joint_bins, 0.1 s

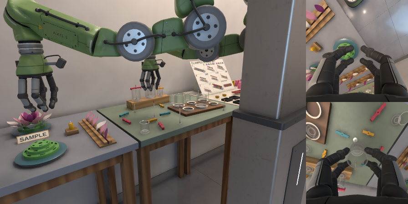R joints -25 -1 67 44 125 141 41, 505 0 968, 0 0 -100, -33 94 0, 34, tips 19 -24 146, 18 26 146, -18 26 146, -18 -24 146. L joints 53 -25 95 43 120 147 30, 319 514 1006, 0 0 -100, -80 60 0, 16, tips 18 16 146, 18 -16 146, -18 -16 146, -18 16 146. Torso joints 767. Base. Camera -314 540 1149, 80 -54 -26, -56 -82 -4

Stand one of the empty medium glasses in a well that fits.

137 112 136 137 127 131 124 38 128 128 128 128 128 128 128 128 128 128 128 128 128 128 128 128 128 128 128 32 128 128 128 128 128 128 128 128 128 128 128 128 128 128 128 128
